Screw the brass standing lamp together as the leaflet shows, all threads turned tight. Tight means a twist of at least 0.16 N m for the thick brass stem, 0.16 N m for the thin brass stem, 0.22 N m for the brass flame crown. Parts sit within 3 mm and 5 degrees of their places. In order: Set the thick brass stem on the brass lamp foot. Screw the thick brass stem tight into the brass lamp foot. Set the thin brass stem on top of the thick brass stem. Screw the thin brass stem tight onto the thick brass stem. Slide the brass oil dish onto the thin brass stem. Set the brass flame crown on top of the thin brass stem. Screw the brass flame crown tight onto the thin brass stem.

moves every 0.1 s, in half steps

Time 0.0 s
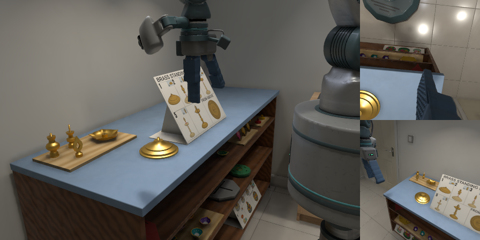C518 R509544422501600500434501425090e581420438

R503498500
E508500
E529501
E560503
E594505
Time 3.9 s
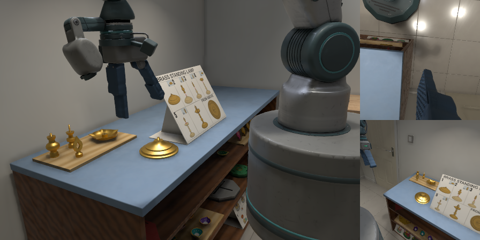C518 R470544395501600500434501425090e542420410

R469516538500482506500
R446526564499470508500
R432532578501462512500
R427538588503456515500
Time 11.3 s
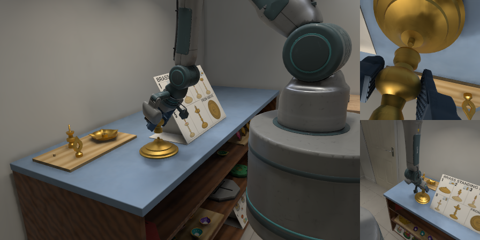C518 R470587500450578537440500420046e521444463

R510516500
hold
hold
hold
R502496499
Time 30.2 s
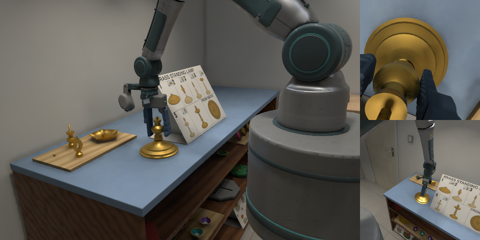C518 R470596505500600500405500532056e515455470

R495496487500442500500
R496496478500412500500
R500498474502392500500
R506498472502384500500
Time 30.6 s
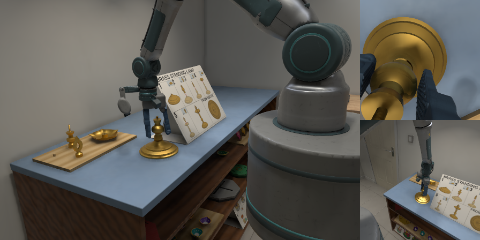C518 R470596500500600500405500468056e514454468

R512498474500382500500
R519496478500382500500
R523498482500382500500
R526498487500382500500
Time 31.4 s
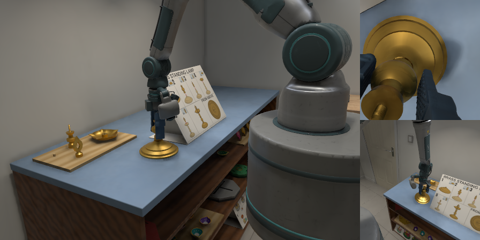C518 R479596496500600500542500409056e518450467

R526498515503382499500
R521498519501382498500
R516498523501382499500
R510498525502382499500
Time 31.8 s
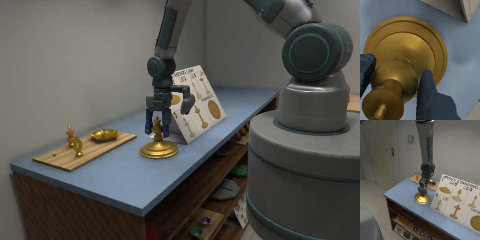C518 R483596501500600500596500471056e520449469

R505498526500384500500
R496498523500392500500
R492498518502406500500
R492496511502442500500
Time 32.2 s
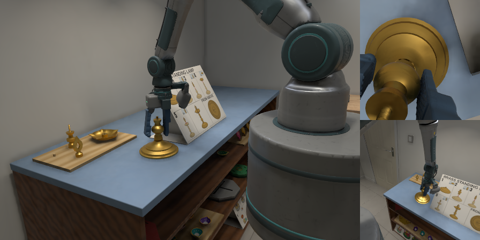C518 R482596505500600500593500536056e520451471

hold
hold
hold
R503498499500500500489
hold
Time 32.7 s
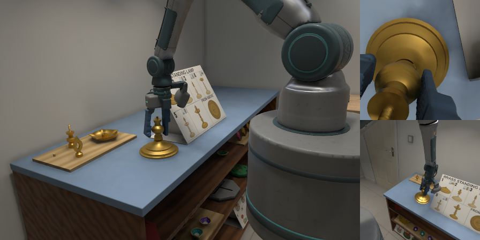C518 R482596506500600500589500545056e520451472

hold
R501498498
R503498495500520500500
R506498487500554500500
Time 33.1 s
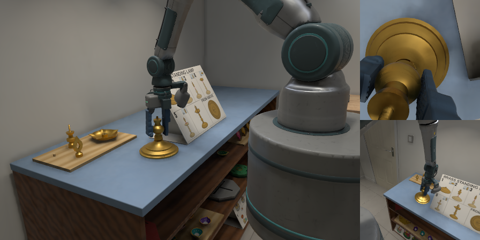C518 R482596506500600500590500544047e520451472

R506498481500584500500
R503498476500604500500
R499498474500612500500
R494498474498616502500
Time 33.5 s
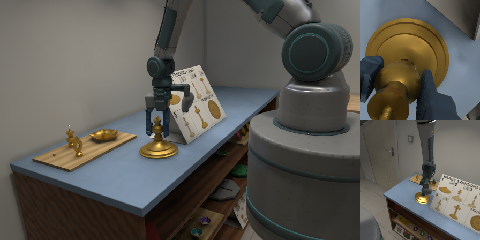C518 R482596502500600501596500474047e520450469

R489498476499616502497
R486498478498616501500
R482498481498616501500
R478498485499616502500
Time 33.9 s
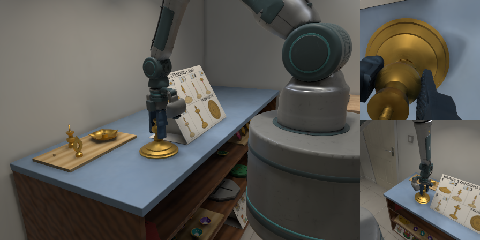C518 R479596498501600501545500411047e518450467

R478498491499614502500
R476498496499614502500
R476498501498616504500
R477498506499616504500
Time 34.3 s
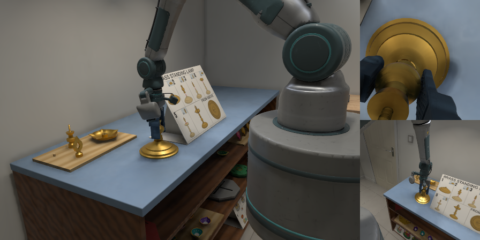C518 R474596497501600500465500406047e515451467

R480498510499616503500
R484498515499616503500
R487498518500616503500
R491498520501616503500
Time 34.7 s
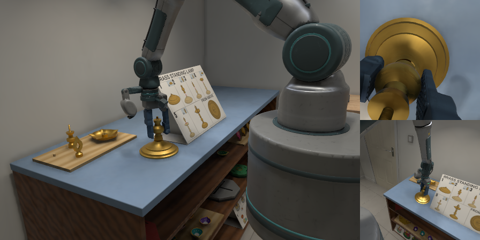C518 R471596501501600500408500462047e514453468

R496498520499610502500
R501498518500600502500
R504498514502574502500
R503498508502538502500
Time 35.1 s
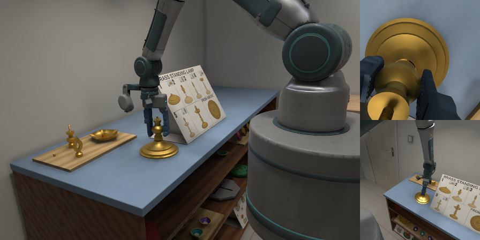C518 R471596504500600499403500525047e515455470

hold
hold
R499498498501500502509
R499498498500496500500
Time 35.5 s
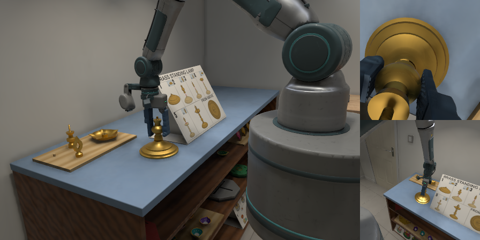C518 R471596505500600500406500534047e515455470

R497498492500472500500
R495498487501442502500
R496498478501412502500
R498498474502392500500
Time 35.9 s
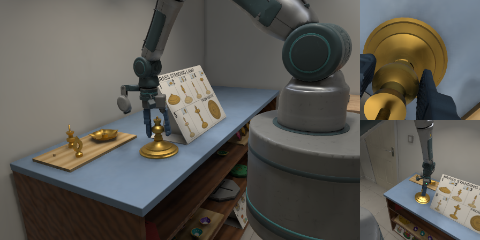C518 R470596503500600500400500508056e514454469

R504498474502384500500
R512498474500382500500
R522496477500382500500
R524496481500382500500
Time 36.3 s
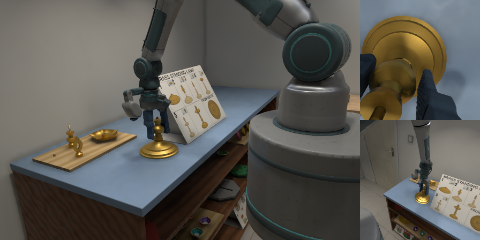C518 R472596498500600500434500425056e515452466

R526496487502382499500
R530498492501382497500
R531498499499382498500
R530498503500382500500
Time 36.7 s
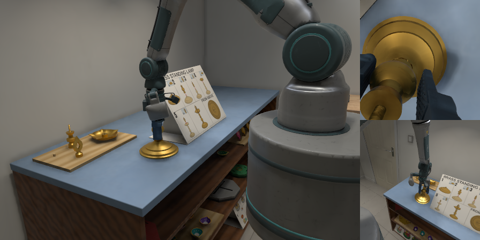C518 R477596496500600500512500401056e517450466

R527498509500382500500
R525498515501382498500
R521498520501382498500
R516498523501382499500
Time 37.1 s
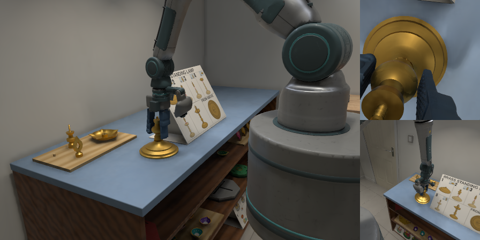C518 R482596499500600500582500443056e519450469

R511498526503382500500
R505498526502384499500
R496498523500392500500
R492496518500406500500
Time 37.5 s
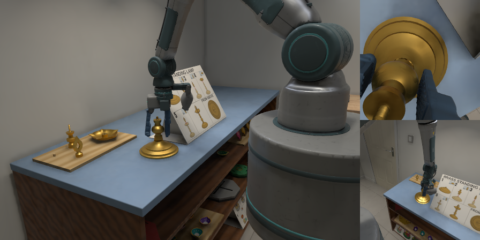C518 R483596504500600500598500520056e520451471

R494496511502442500500
hold
hold
R501498498500500500500
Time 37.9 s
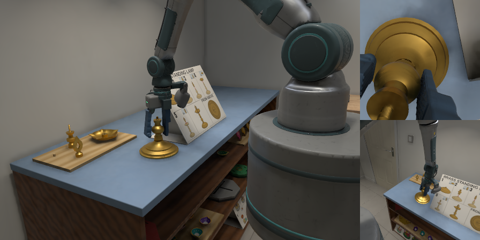C518 R482596506500600500589500545056e520451472

hold
hold
R503498499500502500489
hold
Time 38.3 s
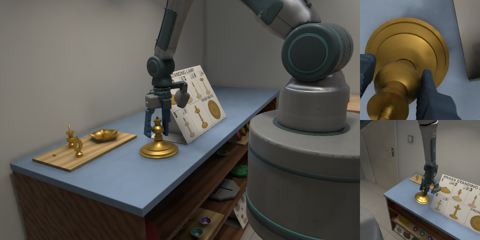C518 R482596506500600500589500545055e520451472

hold
hold
R504498497500506500500
R504498491500536500497
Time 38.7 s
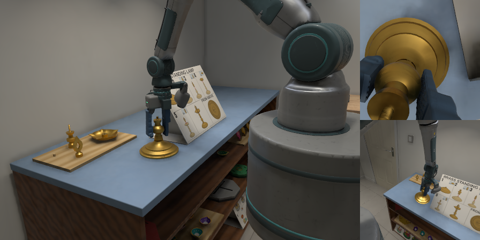C518 R482596506500600500590500543047e520451472

R507498486499570502500
R504498478499596502500
R501498476500610500500
R497498474498614500500
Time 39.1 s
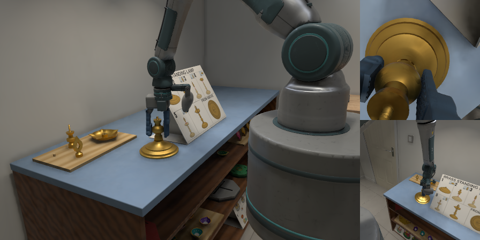C518 R482596502500600501599500483047e520450470

R492498475498616502500
R487498477499616503500
R484498479498616501500
R481498485497614503500
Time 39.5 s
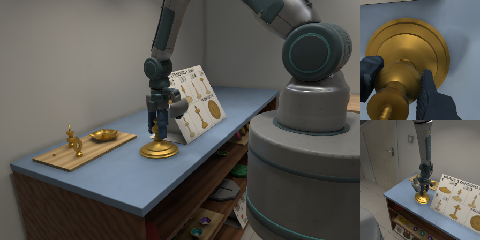C518 R480596498501600501554500416047e518450467

R479498489498616503500
R477498493499616502500
R476498498500616502500
R478498503498614502500
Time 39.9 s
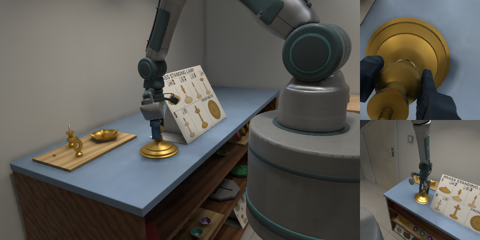C518 R475596497501600501475501403047e516451467

R479498508499616502500
R482498513499616503500
R485498517500616503500
R489498519500616503500
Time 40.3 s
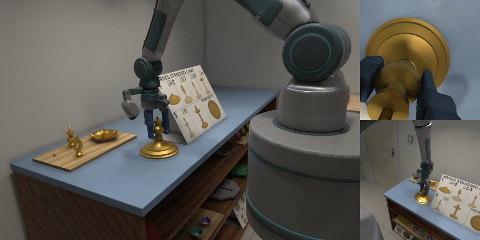C518 R472596500501600500417501444047e514454468

R493498521501614503500
R498498520501606502500
R503498516500590502500
R503498510500556502500
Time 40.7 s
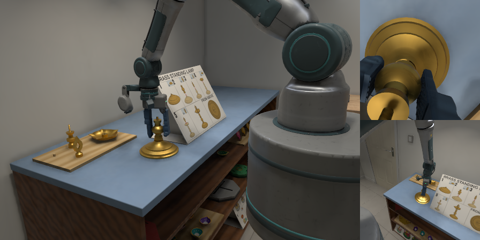C518 R471596504501600499403501525047e515455470

hold
hold
hold
R499498498503500501509
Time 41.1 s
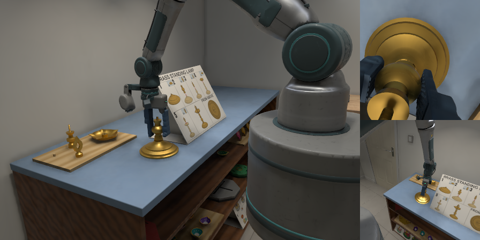C518 R471596505500600500406500534047e515455470

R499498498503498501500
R497498492501474502500
R495498487500442500500
R494496481500412500500
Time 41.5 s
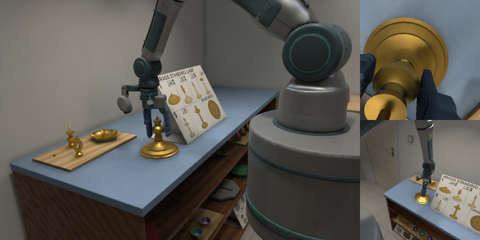C518 R470596503500600500400500508056e514455469

R498496474500392500500
R506498472500384500500
R514498472500382500500
R519498478500382500500
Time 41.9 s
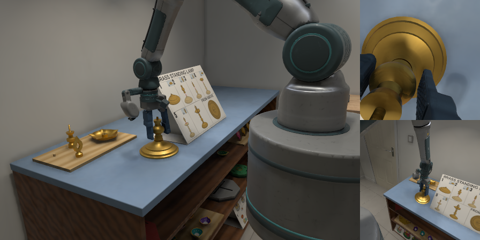C518 R471596499500600500420500441056e514453467

R523498482500382500500
R526498487501382499500
R530498492502382499500
R531496499500382500500
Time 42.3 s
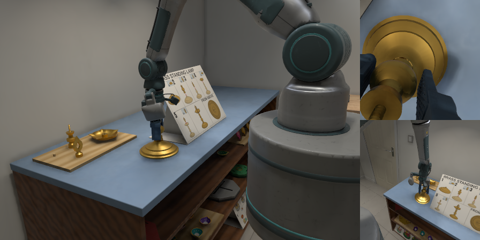C518 R476596496500600501501501400056e516451466

R530498503500382498500
R527498509500382498500
R525498515500382500500
R523496520500382500500
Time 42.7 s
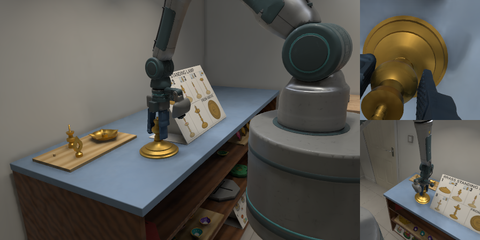C518 R481596498500600500568500427056e519450468

R519498523503382500500
R511498526502382499500
R502498525502384499500
R494498524502392500500
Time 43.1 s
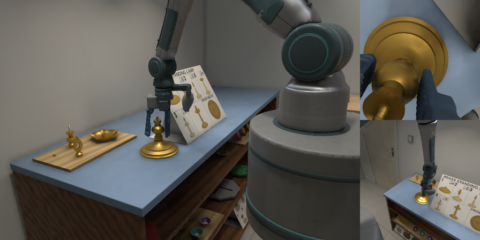C518 R483596504500600500599500511056e520450471

R494498518502406500500
R494496509500442500500
R499496502500478500500
R501498498
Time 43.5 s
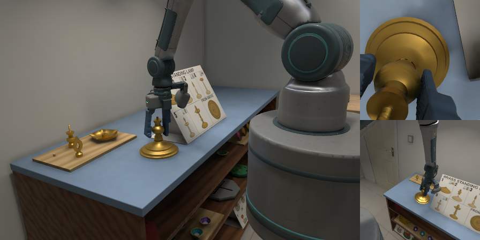C518 R482596506500600500589500545056e520451472

hold
R501498498500500500489
hold
hold
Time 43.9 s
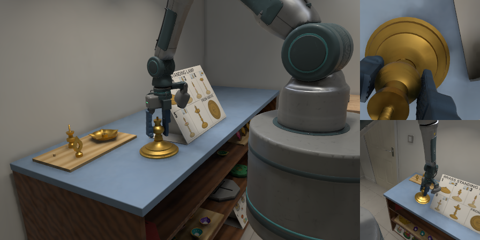C518 R482596506500600500589500545047e520451472

hold
R503498499500506500500
R504498493502536501497
R505498485502570501500
R503498480500596500500
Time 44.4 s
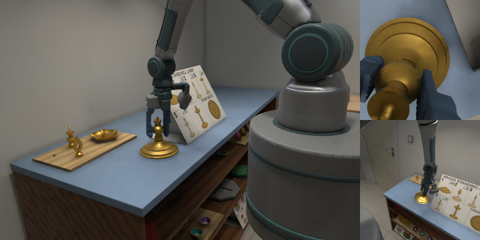C518 R482596504500600501598500522047e520451471

R501498476498610500500
R497498476498616502500
R492498475498616502500
R487498477498616501500
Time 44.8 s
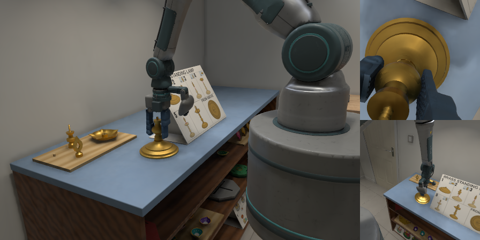C518 R481596500500600501584500445047e519450469

R482498480498616501500
R480498486497616503500
R479498489498616503500
R476498495499616502500
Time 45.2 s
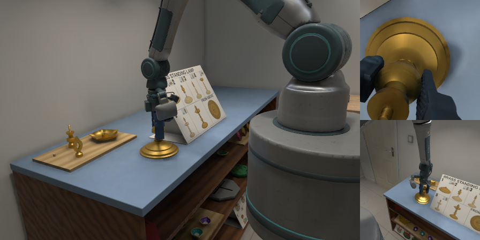C518 R477596497500600500516500401047e517451467

R476498498500616502500
R476498503498616502500
R479498507499614502500
R482498513499614503500
